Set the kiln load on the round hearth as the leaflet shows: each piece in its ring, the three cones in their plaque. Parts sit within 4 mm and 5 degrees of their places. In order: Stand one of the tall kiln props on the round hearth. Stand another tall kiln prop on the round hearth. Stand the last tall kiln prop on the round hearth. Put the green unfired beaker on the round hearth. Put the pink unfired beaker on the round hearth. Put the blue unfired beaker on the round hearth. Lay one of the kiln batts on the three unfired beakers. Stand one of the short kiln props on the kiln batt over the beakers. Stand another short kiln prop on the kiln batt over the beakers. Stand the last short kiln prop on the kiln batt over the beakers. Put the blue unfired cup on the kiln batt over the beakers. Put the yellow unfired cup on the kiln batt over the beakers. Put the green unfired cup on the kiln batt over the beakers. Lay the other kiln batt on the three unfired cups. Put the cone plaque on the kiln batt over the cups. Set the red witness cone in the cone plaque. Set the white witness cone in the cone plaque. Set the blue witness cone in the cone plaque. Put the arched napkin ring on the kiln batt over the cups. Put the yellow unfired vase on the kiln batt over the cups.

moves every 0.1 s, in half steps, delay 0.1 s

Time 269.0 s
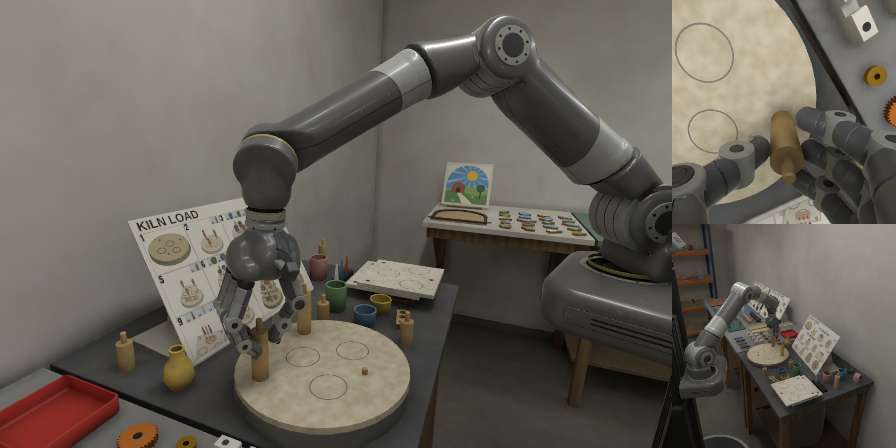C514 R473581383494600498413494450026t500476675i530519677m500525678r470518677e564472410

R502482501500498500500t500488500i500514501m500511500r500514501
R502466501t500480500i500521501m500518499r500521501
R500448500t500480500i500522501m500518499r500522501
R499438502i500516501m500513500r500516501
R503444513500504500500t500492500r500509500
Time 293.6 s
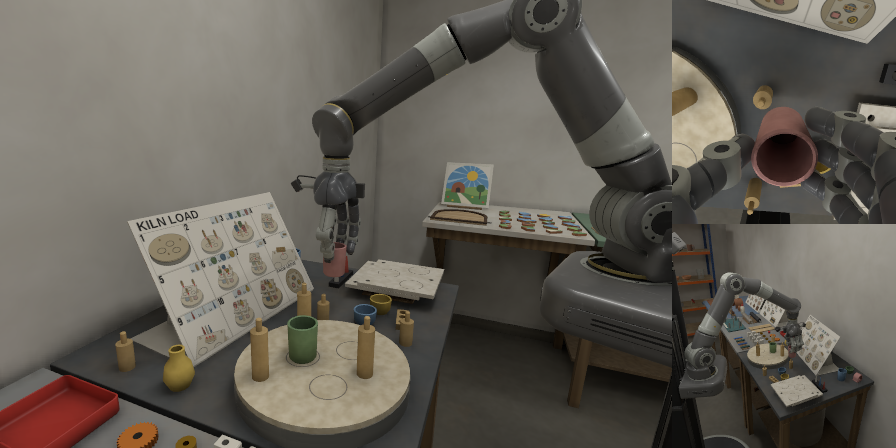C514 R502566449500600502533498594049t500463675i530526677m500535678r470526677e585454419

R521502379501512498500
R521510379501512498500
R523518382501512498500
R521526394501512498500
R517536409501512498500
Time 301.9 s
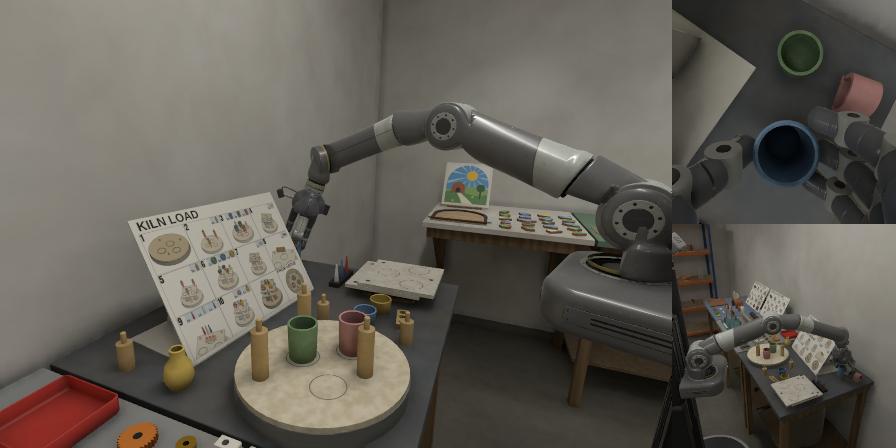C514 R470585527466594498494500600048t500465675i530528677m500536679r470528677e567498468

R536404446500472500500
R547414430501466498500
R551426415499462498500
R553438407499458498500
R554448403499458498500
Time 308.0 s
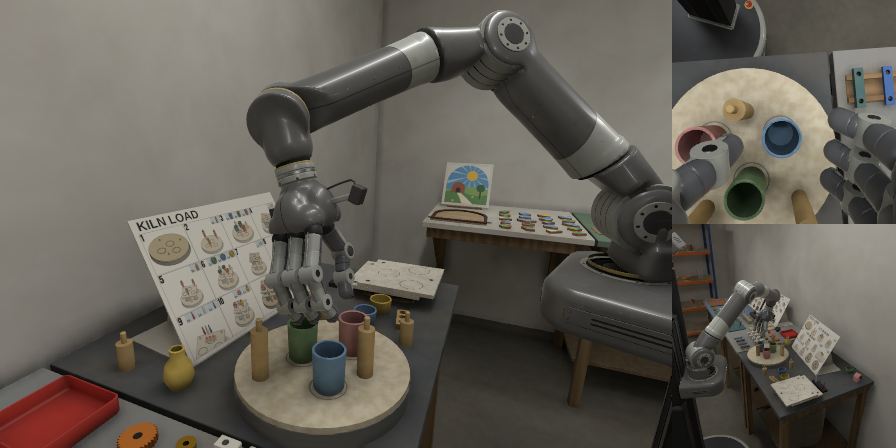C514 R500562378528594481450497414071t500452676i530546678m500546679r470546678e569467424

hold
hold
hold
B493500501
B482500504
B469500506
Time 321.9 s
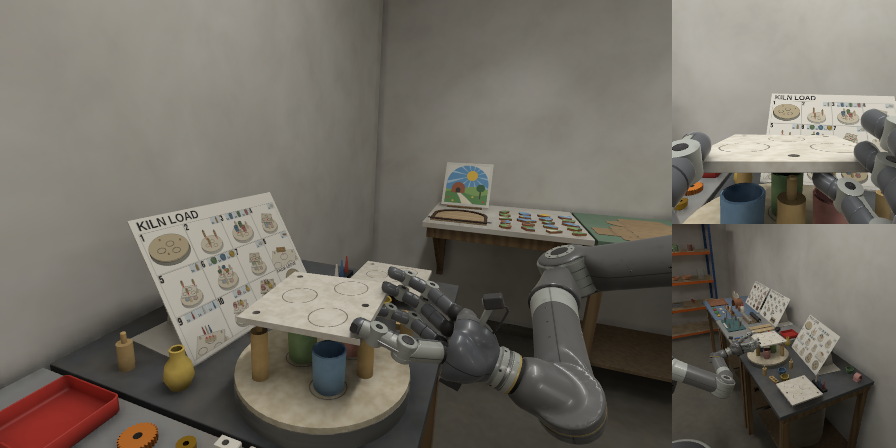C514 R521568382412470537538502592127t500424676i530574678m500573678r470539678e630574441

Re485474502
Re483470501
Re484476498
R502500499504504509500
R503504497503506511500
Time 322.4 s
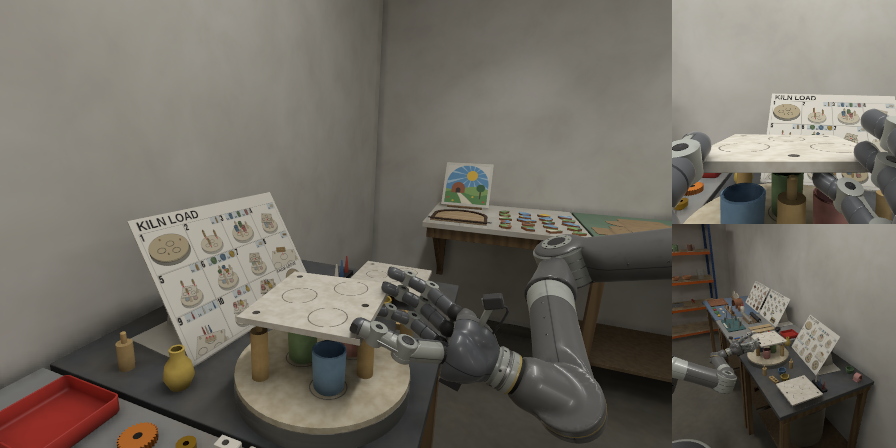C514 R521568382412469537538502592127t500424676i530574678m500573678r470539678e627568442

R504506495503506511500
Re493510490
R502498499
R502500501
R500506500
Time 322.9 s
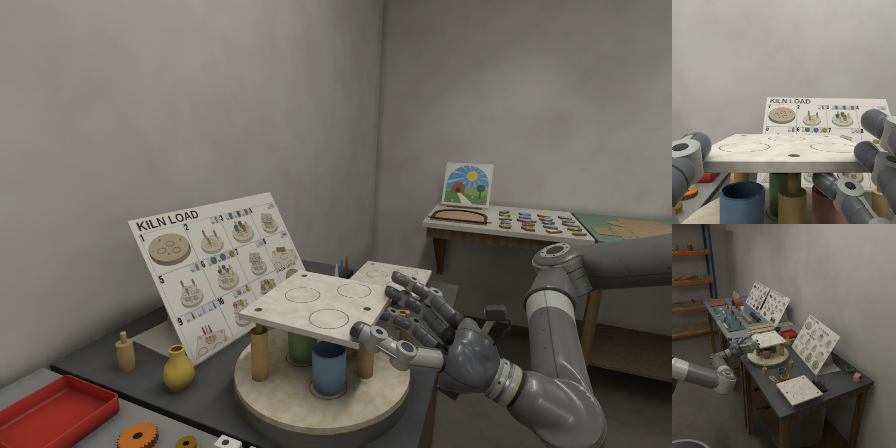C514 R521569381415466540541503591127t500424676i530574678m500574678r470539679e626572439

R500508500
R500508500
R502506501
R502506501
R499506502
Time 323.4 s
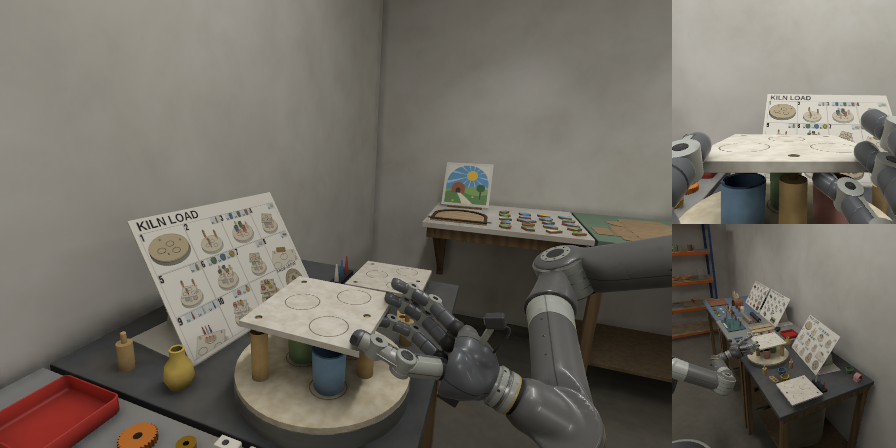C514 R521573381415466540541503591127t500424676i530574678m500574678r470539679e626574438

R499506502
R500506500
R500504500500500500500
R497498503495500482500e503484511
R495492505490500468500
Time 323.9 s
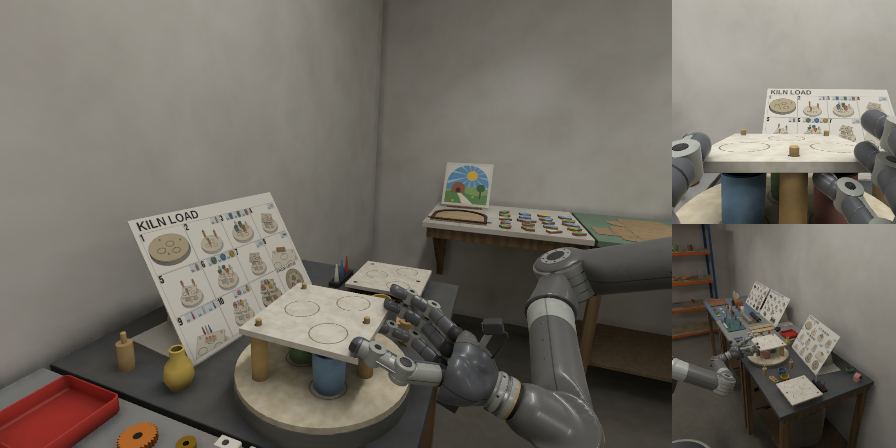C514 R521575381413470540541503591127t500424676i530574678m500574678r470539679e626575438

R495492503489500466500r500499499
R496496501489500472500r500499498
R498496499
R500500500498500493500r500499498
Rr500499499
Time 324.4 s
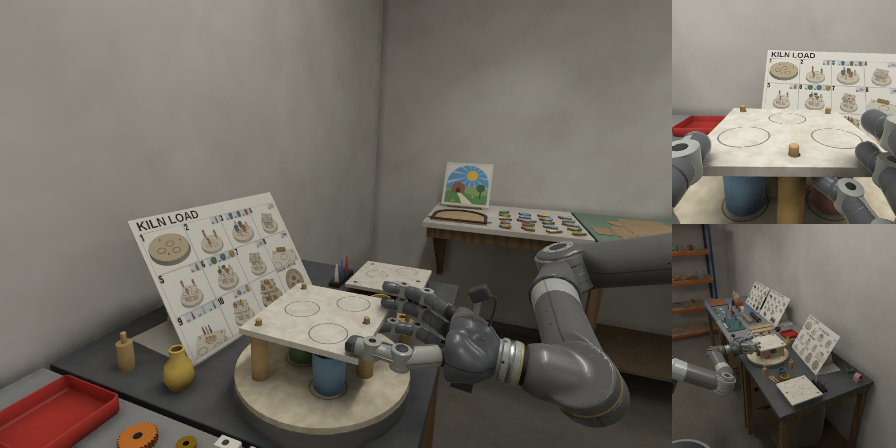C514 R520574382409494542542502591128t500423676i530574678m500574678r470538677e628572441

Rr500499500
Rr500500502
R501498498r500499502
hold
R500498500r500499502
Rr500499501
hold
Rr500500498
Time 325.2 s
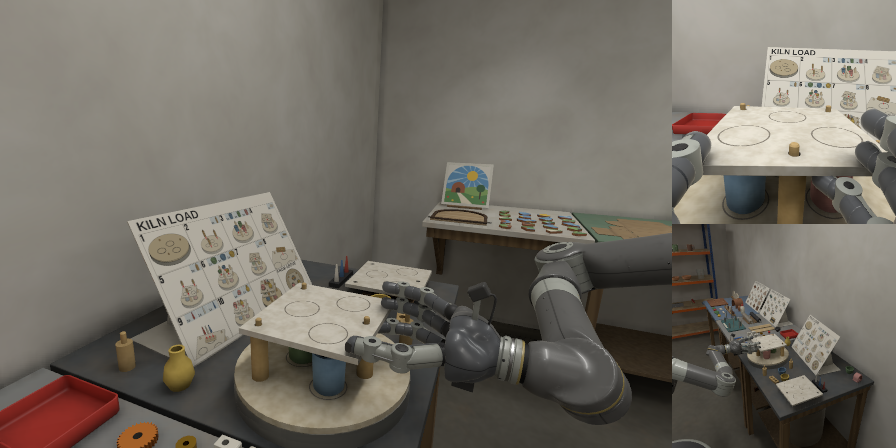C514 R520574382409496542542502591128t500423676i530574678m500574678r470538679e628572440

Rr500502498
R500500500t500506500i500494500m500494500r500525500
R504500499t500497499i500503499m500502500r500543498
R509500498t500493499i500507499m500506500r500548496
R514500494i500508500r500539493
R522500489t500494500r500526493
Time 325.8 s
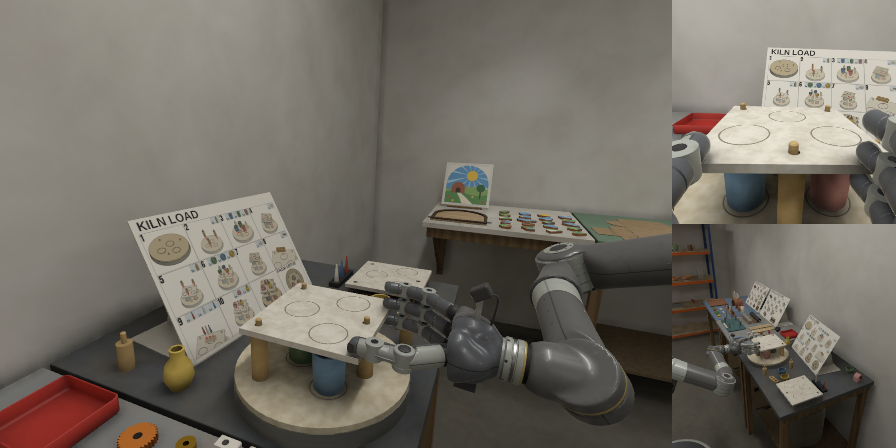C514 R521574381409495542542502591133t500421676i530577678m500577678r470581677e628572440

R529500487r500508498e502504501
R535500487500498500500t500499500r500490503e505500504
R542498491499490498500t500501500r500484505e522480527
R549500503497478495500r500486504e545450554
R549502534501474490500e581430581
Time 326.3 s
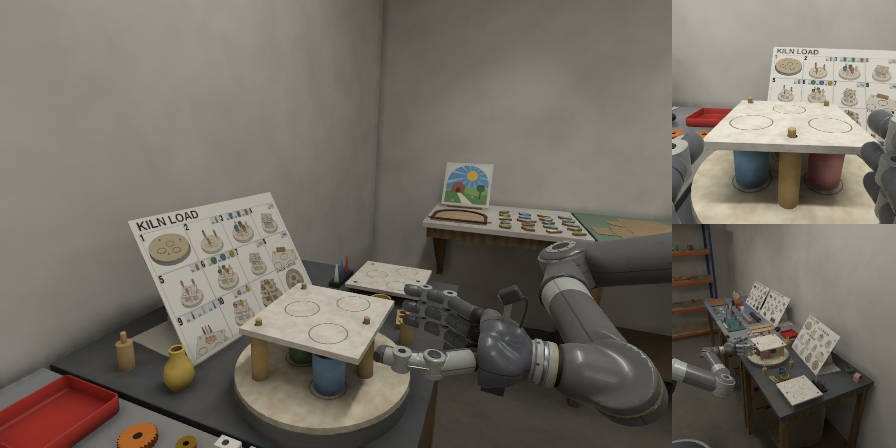C514 R531574378407497536536502593138t500418676i530579678m500579678r470585677e631572443

R544504564506474487500e616420591
R541504582511478484500e636418584
R537502589513482483500e632408564
R537502591516484482500e621378549
R538502594518488480500
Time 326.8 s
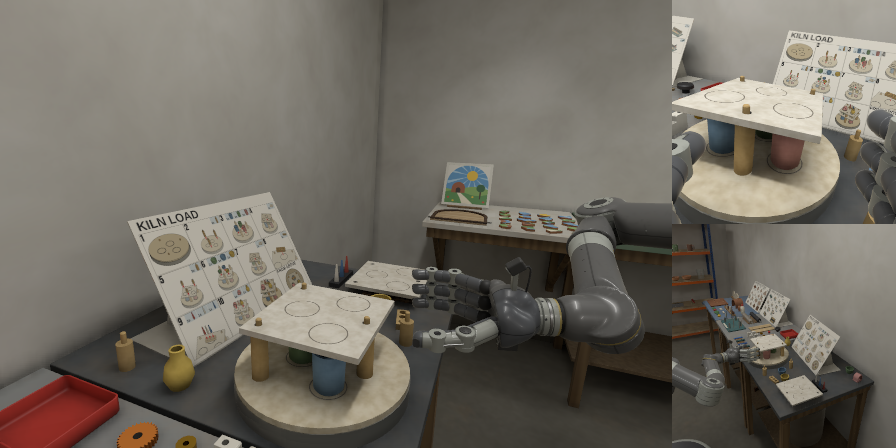C514 R542576397402508517516490598138t500419676i530579678m500579678r470580678e660551464

R540502594519490478500
R542502595519492476500
R546500594520494474500
R549500593520494472500
R551500591520494472500
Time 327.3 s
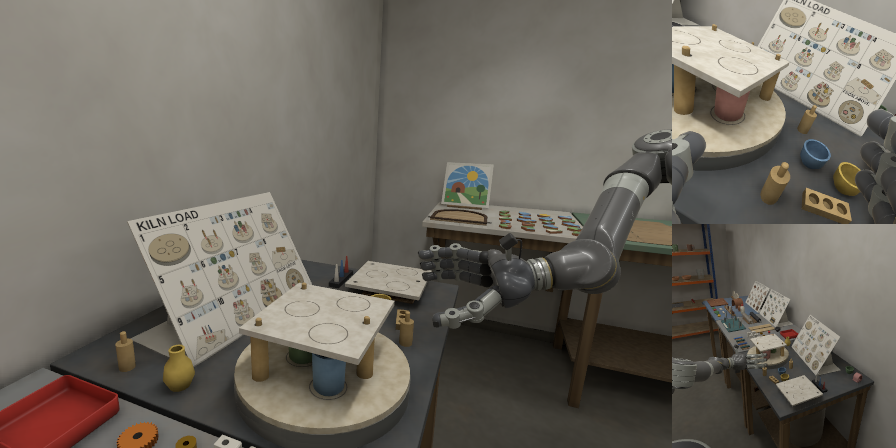C514 R554577423404526512504470595138t500419676i530579678m500579678r470580678e687512465

R554500588521494469500
R557500587522496467500
R561500586520496464500
R566500583519496462500
R569498580518496459500
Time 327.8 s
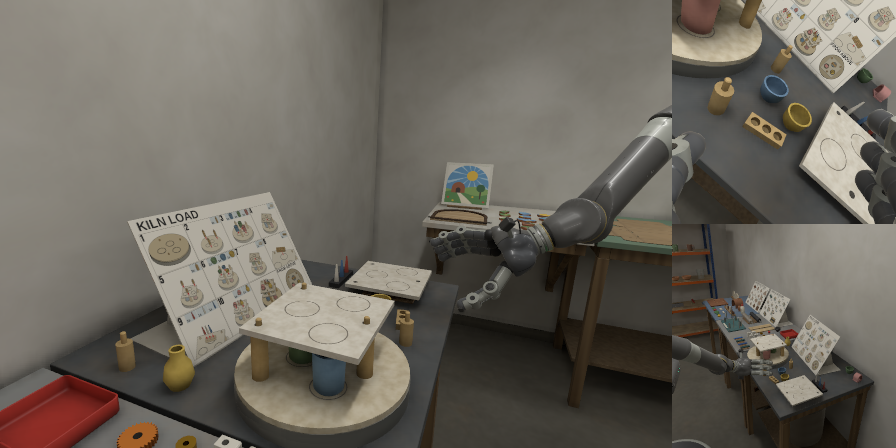C514 R571578447415551515487453587138t500419676i530579678m500579678r470580678e701478447

R572500576516498457500
R577502574513500454500
R578500570509500455500
R582500564504502455500
R587500562500504456500
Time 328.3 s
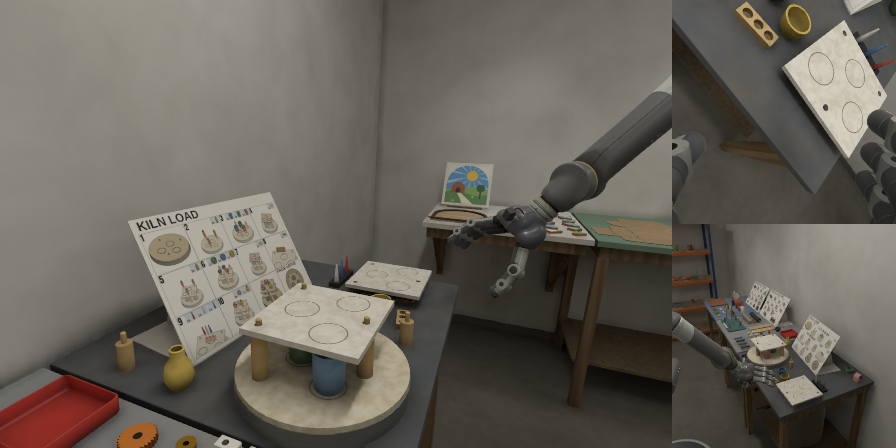C514 R593579468442579521465453581138t500419676i530579678m500579678r470580678e696455424

R588500556495506457500
R592500551491506458500
R594502543485508458500
R594502535482510460500
R583504523481510464500
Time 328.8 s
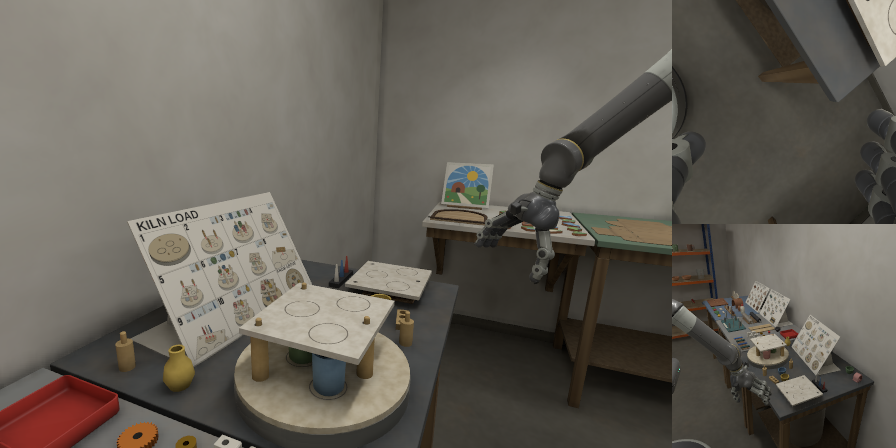C514 R619579481477596515456476586138t500419676i530579678m500579678r470580678e686449415

R568504511480508469500
R549504503482504476500
R530504498486502484500
R512504495493500490500
R503504497497500495500
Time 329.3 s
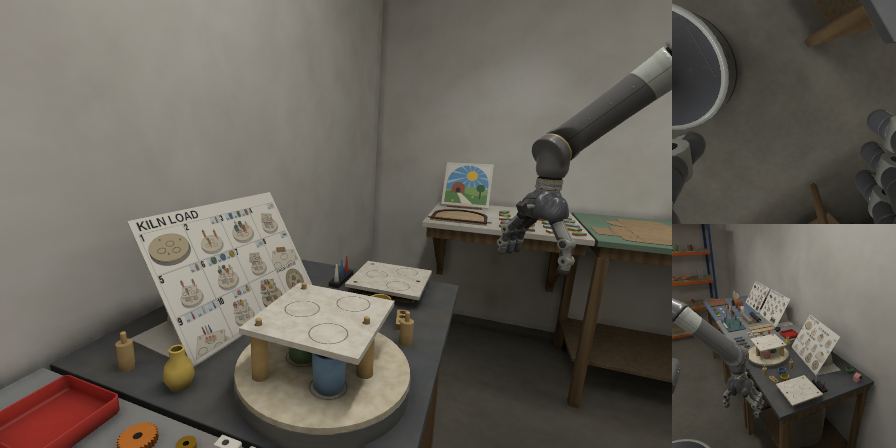C514 R634579483498600501457499590138t500419676i530579678m500579678r470580678e683451419

hold
hold
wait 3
R498502499
hold
hold
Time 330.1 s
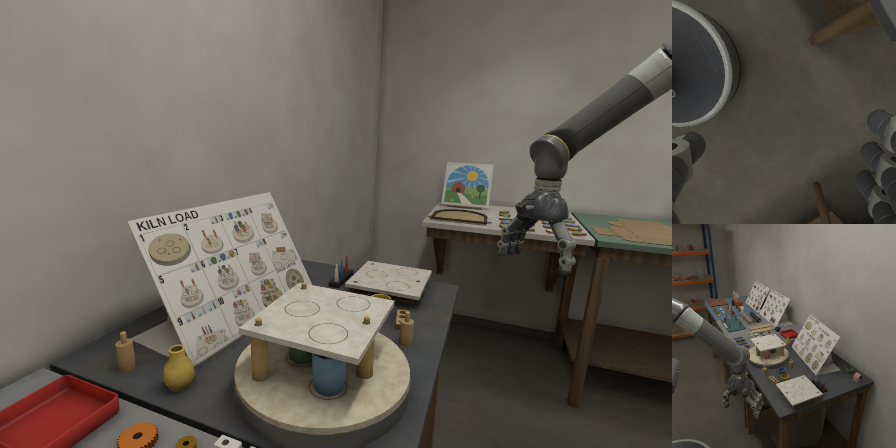C514 R634580483500600500457500590138t500419676i530579678m500579678r470580678e683451420

hold
B500500502
B500500511
R500500500 B500500525
R498500499 B500500539
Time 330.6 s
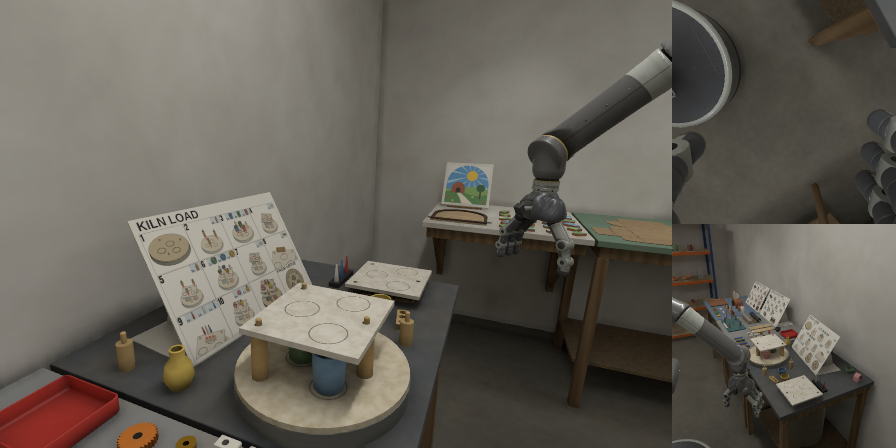C514 R632580481499600500455500589138t500419676i530579678m500579678r470580678e682451419

B500500551
R499500498 B500500561
R499500498 B500500567
B500500571
B500500571
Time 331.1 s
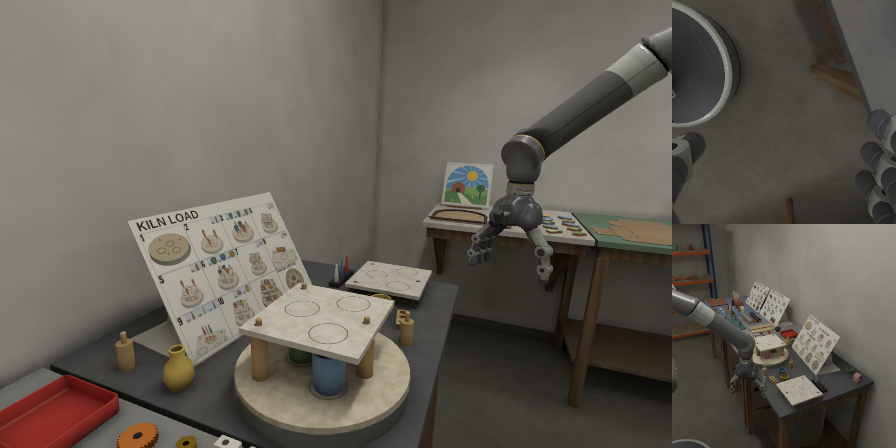C514 R607580464500600500437500578138t500419676i530579678m500579678r470580678e670451415

B500500568
B500500562
B500500554
B500500542
B500500529
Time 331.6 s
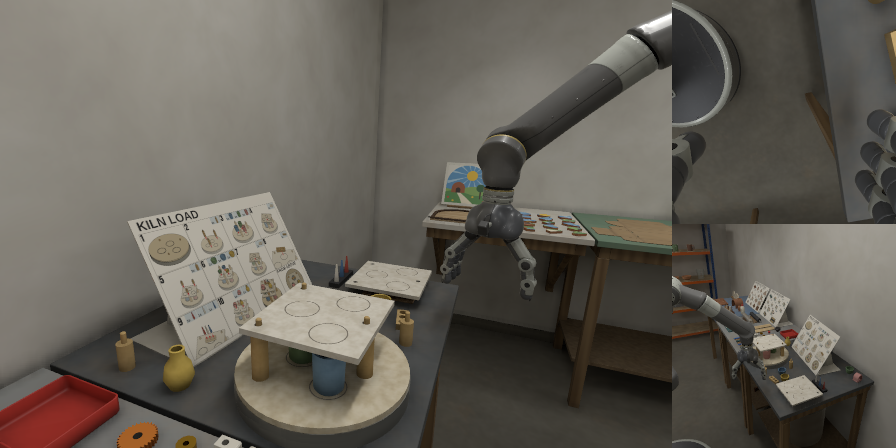C514 R585580440500600500420500560138t500419676i530579678m500579678r470580678e658451407

R501500502 B500500515
B503500504
R501500502 B511500499
B521500499
B532500499
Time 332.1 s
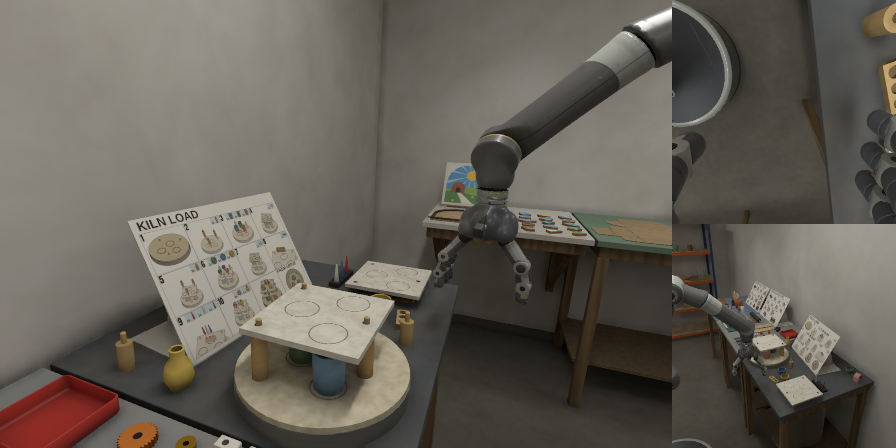C514 R579580436499600500418499557138t500419676i530579678m500579678r470580678e653451405

B541500499
B549500499
B556500500
B561500500
B565500500
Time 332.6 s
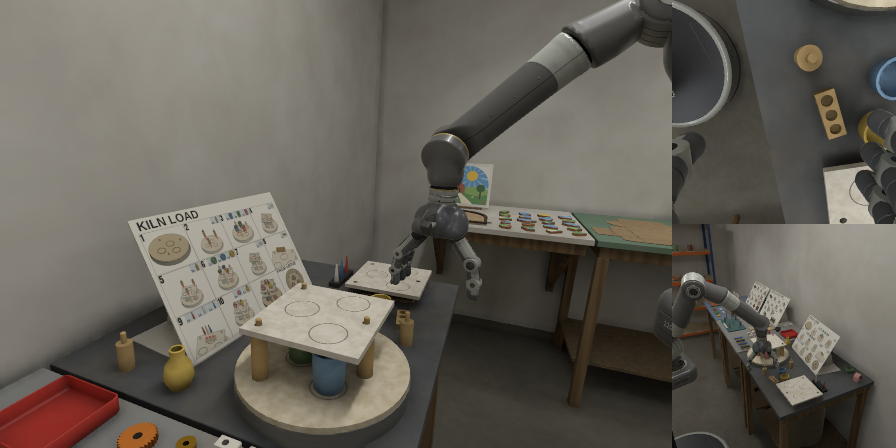C514 R553580440499600500418499557138t500419676i530579678m500579678r470580678e630451408

B566500500
B566500500
B563500500
B559500500
B553500500
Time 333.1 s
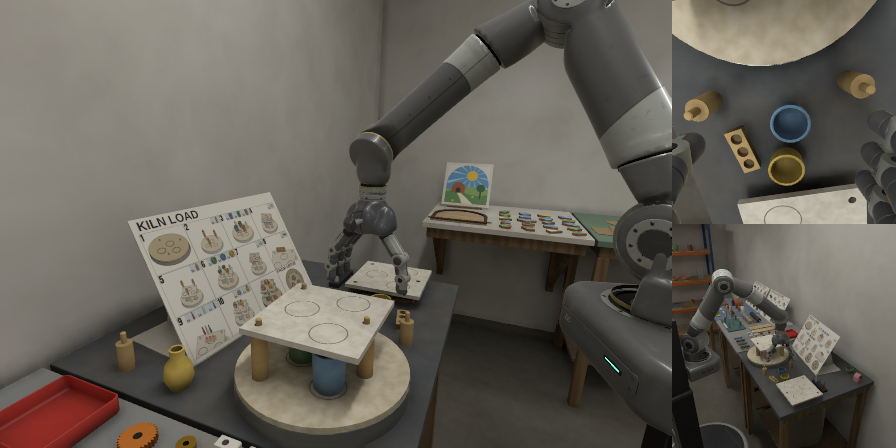C514 R518580444500600500418500557138t500419676i530579678m500579678r470580678e594451413

B546500500
B538500500
B528500500
B517500500
B507500500
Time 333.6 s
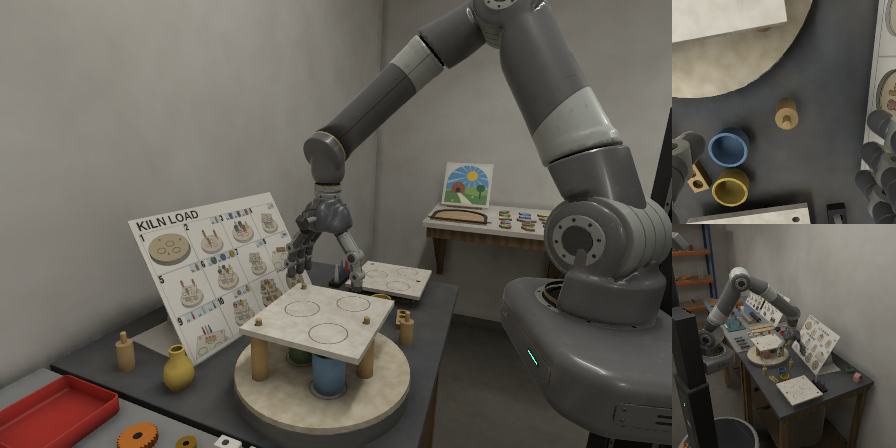C514 R496580447500600500418500557138t500419676i530579678m500579678r470580678e571451416

hold
hold
R501506498t500507500i500492500m500491500r500491500
R499514496t500511500i500488500m500487500r500487500
R499520496i500488500m500488500r500487500
